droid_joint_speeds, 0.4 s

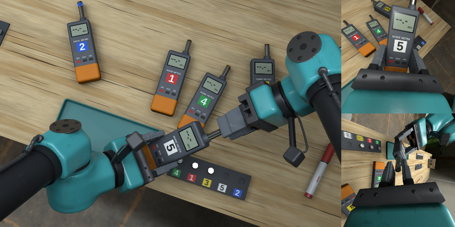R joints -8 44 73 34 87 168, 631 -81 194, -41 74 -53, -6 56 82, 19. L joints -6 33 111 87 31 -137, 580 38 128, 43 -77 -47, -88 -48 -1, 55. Camera 491 11 920, 21 2 -98, 11 -99 0

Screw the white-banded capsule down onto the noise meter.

[0.00, -0.01, 0.01, 0.00, -0.02, -1.07, 0.80, 0.00, 0.00, 0.00, 0.00, 0.00, 0.00, 0.52]
